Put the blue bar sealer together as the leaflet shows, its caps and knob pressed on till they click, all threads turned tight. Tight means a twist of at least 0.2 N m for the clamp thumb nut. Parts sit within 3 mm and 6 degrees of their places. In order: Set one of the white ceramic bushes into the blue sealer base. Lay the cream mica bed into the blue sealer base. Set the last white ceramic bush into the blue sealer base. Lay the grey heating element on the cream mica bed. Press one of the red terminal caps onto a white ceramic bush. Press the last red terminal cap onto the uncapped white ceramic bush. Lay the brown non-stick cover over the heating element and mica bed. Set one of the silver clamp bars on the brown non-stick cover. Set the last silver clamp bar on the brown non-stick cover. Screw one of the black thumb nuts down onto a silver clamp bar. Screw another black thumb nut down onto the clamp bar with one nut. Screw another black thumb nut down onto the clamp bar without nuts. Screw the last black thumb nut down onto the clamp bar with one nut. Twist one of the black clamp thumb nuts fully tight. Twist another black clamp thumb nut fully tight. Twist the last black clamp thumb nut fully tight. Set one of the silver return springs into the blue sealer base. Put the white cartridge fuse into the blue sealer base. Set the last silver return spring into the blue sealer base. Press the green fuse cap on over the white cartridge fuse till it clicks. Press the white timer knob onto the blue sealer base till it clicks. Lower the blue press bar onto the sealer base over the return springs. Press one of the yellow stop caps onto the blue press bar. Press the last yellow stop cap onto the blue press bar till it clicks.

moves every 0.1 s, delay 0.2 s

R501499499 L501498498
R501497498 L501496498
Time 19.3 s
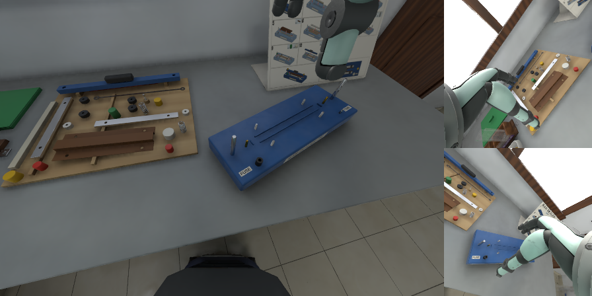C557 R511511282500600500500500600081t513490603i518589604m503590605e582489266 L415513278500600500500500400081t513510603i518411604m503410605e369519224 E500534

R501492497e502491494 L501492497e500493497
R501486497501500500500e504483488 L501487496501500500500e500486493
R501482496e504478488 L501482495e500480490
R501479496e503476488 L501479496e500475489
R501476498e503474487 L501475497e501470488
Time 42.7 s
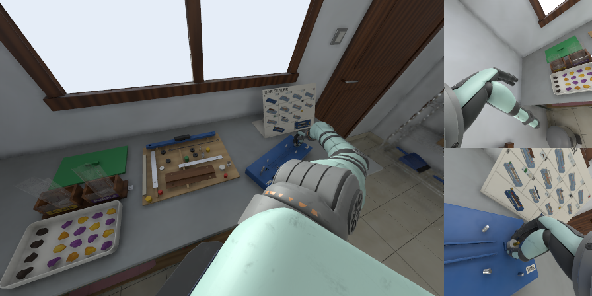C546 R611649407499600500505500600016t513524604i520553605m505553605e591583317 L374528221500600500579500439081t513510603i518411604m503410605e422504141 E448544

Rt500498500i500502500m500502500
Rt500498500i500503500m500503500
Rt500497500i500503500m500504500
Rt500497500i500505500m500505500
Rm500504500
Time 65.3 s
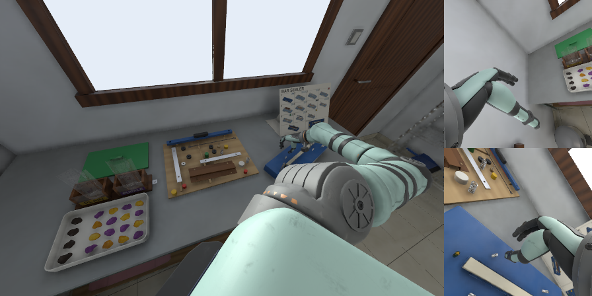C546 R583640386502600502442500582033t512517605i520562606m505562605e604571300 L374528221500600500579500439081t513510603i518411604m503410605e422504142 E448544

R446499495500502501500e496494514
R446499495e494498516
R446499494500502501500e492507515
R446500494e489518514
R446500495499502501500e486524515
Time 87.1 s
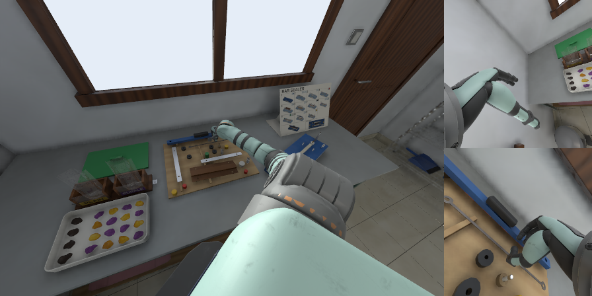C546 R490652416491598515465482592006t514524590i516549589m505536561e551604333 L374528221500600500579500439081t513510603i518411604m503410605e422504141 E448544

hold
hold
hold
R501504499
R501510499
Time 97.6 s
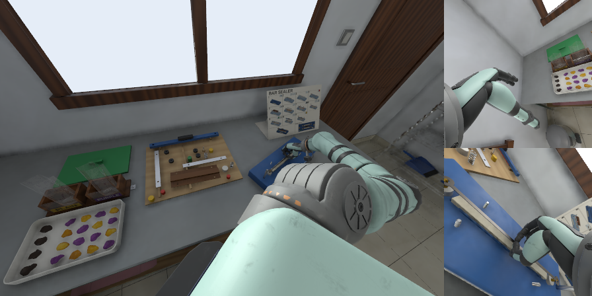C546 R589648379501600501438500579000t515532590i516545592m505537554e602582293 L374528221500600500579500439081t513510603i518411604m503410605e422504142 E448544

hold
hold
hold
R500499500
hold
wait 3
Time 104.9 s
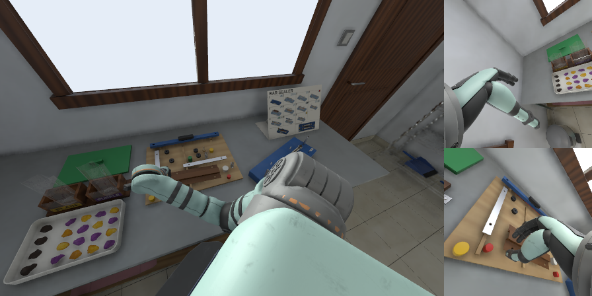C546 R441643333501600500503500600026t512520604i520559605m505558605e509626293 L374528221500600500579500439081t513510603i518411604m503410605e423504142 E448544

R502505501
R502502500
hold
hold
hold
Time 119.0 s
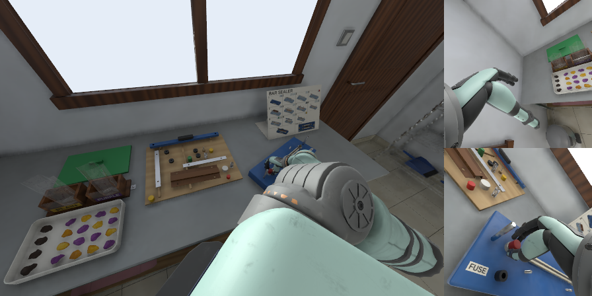C546 R560646355499600501454498589021t512522605i520556605m506556605e599592268 L374528221500600500579500439081t513510603i518411604m503410605e422504142 E448544

hold
R499499500
hold
Rt500502500i500498500m500498500
Rt500505500i500495500m500496500
Rm500496500
Rt500502500i500495500m500496500
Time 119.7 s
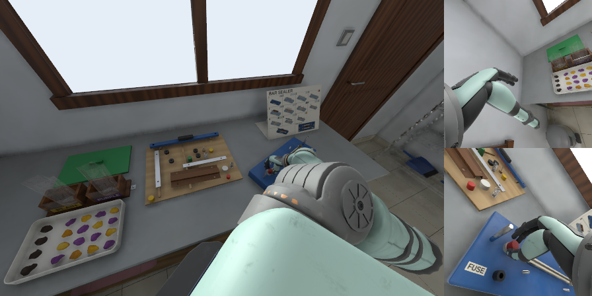C546 R560645355500600500454500589021t512522604i520556605m506556605e599592268 L374528221500600500579500439081t513510603i518411604m503410605e422504142 E448544

Rt500499500i500495500m500495500
Ri500495500m500501500
Ri500495500m500501500
Rt501506499i499499499m500498499
Rt501510498i499498499m500495499
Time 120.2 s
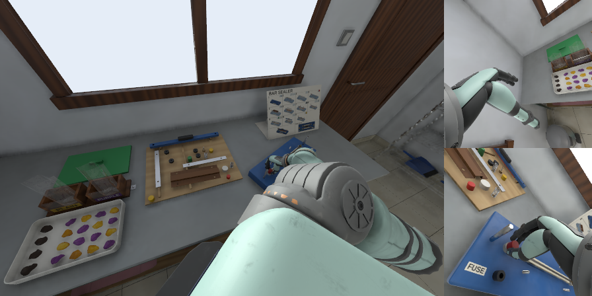C546 R560645355500600500454500589015t512523605i520550606m506552606e599592268 L374528221500600500579500439081t513510603i518411604m503410605e422504142 E448544

Rt501507498i499500499m500496499
Rt500507498i499498499
R500499500i499497499m499496499
Rt500508498i499496499m499496498
R500497500
R500496500
Rm500495498
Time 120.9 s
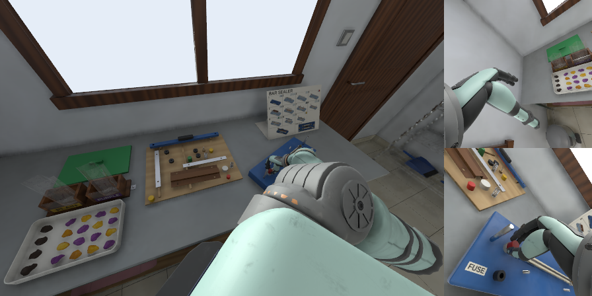C546 R560645355500600500454500589012t513526604i520549605m505551605e599592268 L374528221500600500579500439081t513510603i518411604m503410605e422504142 E448544

Rt500509498i499495498
Rt500510497m500494498
Rt500511497
hold
Rm500494497
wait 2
Rt500505499i500498499m500497499
Rt500501500i500500501m499500500
Rt500499500i500501500m500501500
R500498500t500499500i500502500m500502500
Rt500498499i500502499m500502499
Rt500497500i500503500m500503500
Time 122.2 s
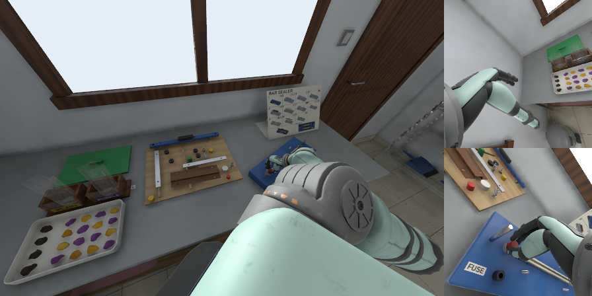C546 R560644355500600500454500589014t513524605i520550606m505552606e599591268 L374528221500600500579500439081t513510603i518411604m503410605e422504142 E448544

Rt500493500i500509500m500507500
Rt500495500
hold
hold
hold
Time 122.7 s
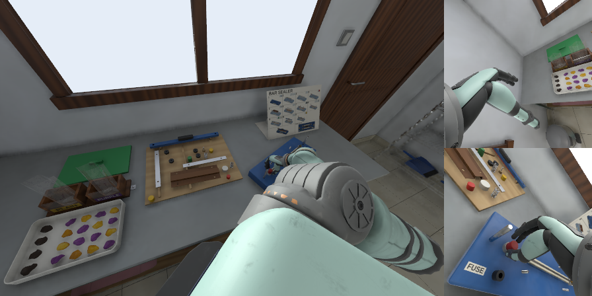C546 R560644355500600500454500589027t513519605i520558605m505559606e599591268 L374528221500600500579500439081t513510603i518411604m503410605e422504142 E448544

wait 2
R500498500
R500495500
R499490500
R497481500500499500500
R493469500500498500500e508487505
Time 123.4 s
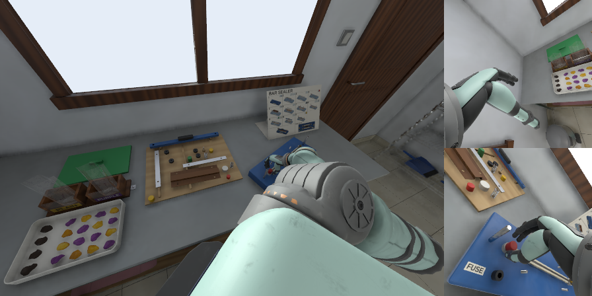C546 R560643355500600500454500589030t512518604i520560605m505560606e600591268 L374528221500600500579500439081t513510603i518411604m503410605e422504142 E448544

R481469500500494500500e502498509
R464479500500489500500e498506518
R454491500500486500500e497508526
R451502500500485500500e494511530
R450508500499485500500e490514533
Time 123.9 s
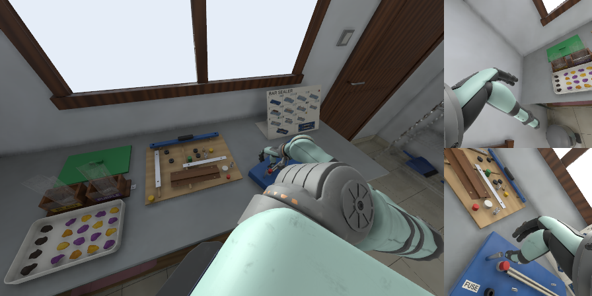C546 R548631355500600500444500583030t512518604i520560605m505560606e601588274 L374528221500600500579500439081t513510603i518411604m503410605e422504142 E448544

R449509500499485500500e488513535
R450510499500485501500e487510536
R452512499500485501500
R460517499500487501500
R474524499500492501500
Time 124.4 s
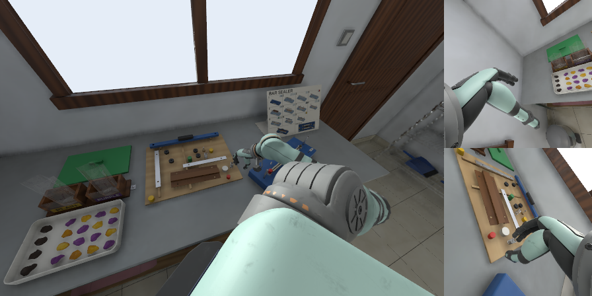C546 R521636354501600500422501563030t512518604i520560605m505560606e596595292 L374528221500600500579500439081t513510603i518411604m503410605e422504142 E448544

R487523499500496501500
R496515499
R501507499
R501502500
hold
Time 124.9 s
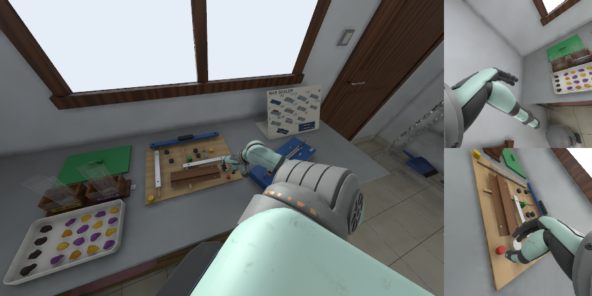C546 R511647354500600500416500554030t512518604i520560605m505560606e589602298 L374528221500600500579500439081t513510603i518411604m503410605e422504142 E448544

R500499500
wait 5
R501499499
hold
hold
hold
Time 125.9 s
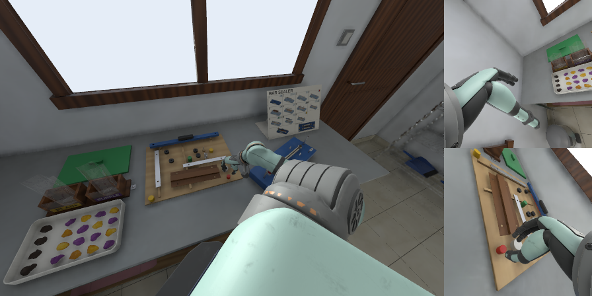C546 R511647354500600500416500554030t512518604i520560605m505560606e589602298 L374528221500600500579500439081t513510603i518411604m503410605e422504142 E448544

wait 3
R500504500
R500511499
R500517499
R500520499e493510493
R500516499e494509494
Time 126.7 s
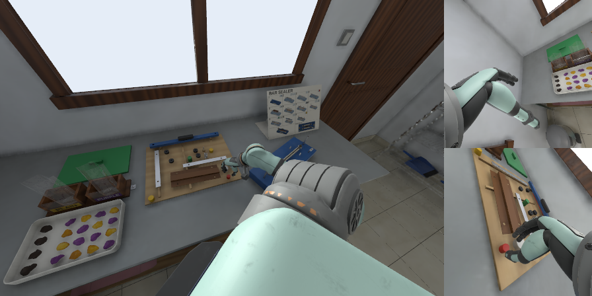C546 R511651354500600500416500554030t512518604i520560605m505560606e588603297 L374528221500600500579500439081t513510603i518411604m503410605e422504142 E448544

R501509499e496505497
R501504500
R500500500
hold
hold
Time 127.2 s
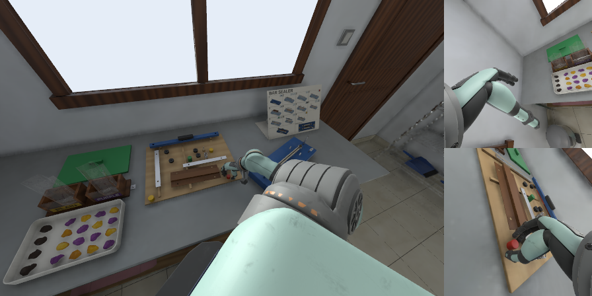C546 R511658354500600500416500554030t512518604i520560605m505560606e586607294 L374528221500600500579500439081t513510603i518411604m503410605e422504142 E448544

Rt500503500i500497500m500496499
Rt500505500i500495500m500494499
Ri500495500m500494500
Rt500504500i500495500m500495500
Rt500504500i500495500m500495500
Ri500495500m500495500
Rt500504500i500494500m500495500
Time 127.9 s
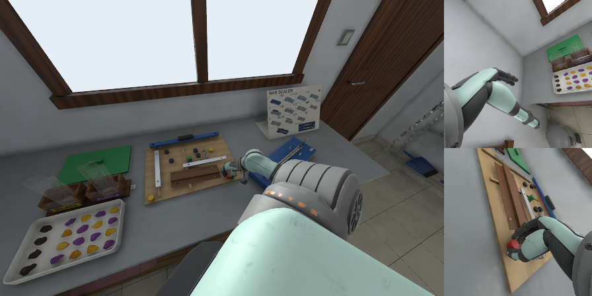C546 R511658354500600500416500554020t513523604i520555605m505554605e586607294 L374528221500600500579500439081t513510603i518411604m503410605e422504142 E448544

Rt500499500i500494500m500501500
Ri500494500m500501500
Rt500505499i499499499m500497499
Rt501509498i499499499m500495499
Rt501507499i499500499m500496499
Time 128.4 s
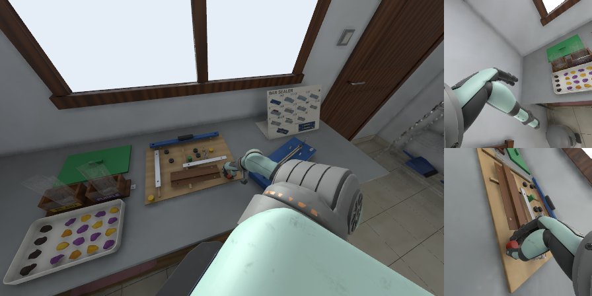C546 R511657354500600500416500554015t512523605i521549606m505552606e586607294 L374528221500600500579500439081t513510603i518411604m503410605e422504142 E448544

R500498500t501506499
R500493500i500498499
R502486501i500497499
R510479504500503500500
R520475508500506500500
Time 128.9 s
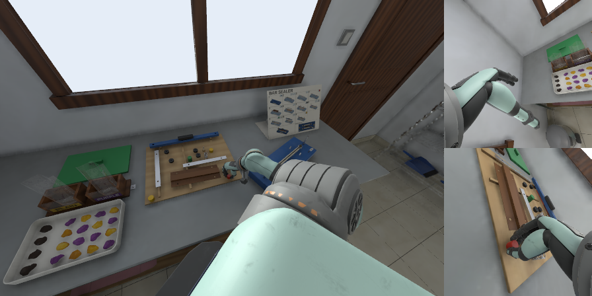C546 R511656354500600500416500554013t513525605i520550606m506550606e586606294 L374528221500600500579500439081t513510603i518411604m503410605e422504142 E448544

R532481514500509500500
R542488519500512500500t500507498m499496498e513486490
R547491521500513500500e511488489
R548493521500513499500t500508498i499497499
R546493521500514499500
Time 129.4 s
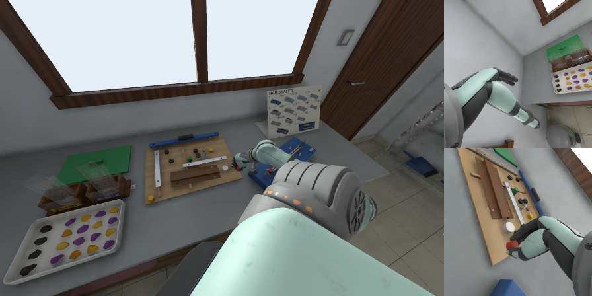C546 R525647360500600500424500565013t513525605i520549605m506550606e593599293 L374528221500600500579500439081t513510603i518411604m503410605e422504142 E448544

R546492521501514500500
R546492521501514500500
R546492521500513499500e504493499
R546492521500513499500
R546492521500514499500
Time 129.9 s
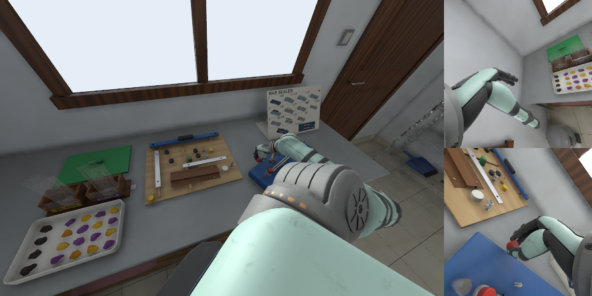C546 R551643372499600500444500583012t513525604i520549605m505550605e599592289 L374528221500600500579500439081t513510603i518411604m503410605e422504142 E448544

R546492521500514499500
R546492521501513499500
R546492521501513499500
R546492521500514499500
R546492521500514499500
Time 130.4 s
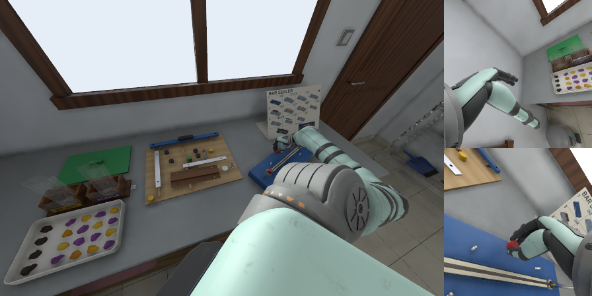C546 R577639384500600500466500594012t513525604i520549605m505550605e600587292 L374528221500600500579500439081t513510603i518411604m503410605e422504142 E448544

R546492521500514499500
R546492521501514499500
R544493521501513499500
R536499518500511499500
R527505513500508499500
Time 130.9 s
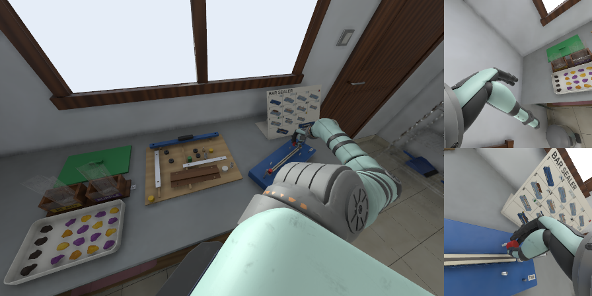C546 R603636396499600500492500600012t513525604i520549605m505550605e599583301 L374528221500600500579500439081t513510603i518411604m503410605e421504142 E448544

R515508507
R504508502500502499500
R499505500500501499500
R499501499
hold
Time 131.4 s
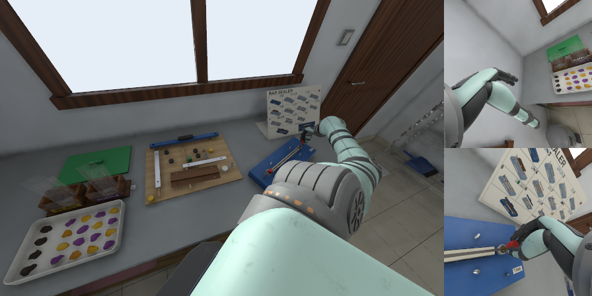C546 R616639402499600499505501600012t513525604i520549605m505550605e595584310 L374528221500600500579500439081t513510603i518411604m503410605e421504141 E448544

hold
hold
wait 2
R498498499
hold
hold
